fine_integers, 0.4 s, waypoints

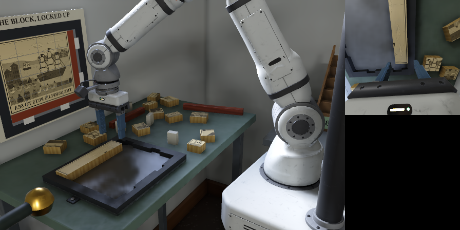R 501 235 66, 0 0 -100, 99 12 0, 62. Base. Camera -201 803 461, 60 -71 -37, -78 -63 -4
50123,23538,6589,-20866,-23444,7,6199,0,0,0

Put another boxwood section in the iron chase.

52772,14312,8409,-17668,-25925,-8,6198,-7,0,0
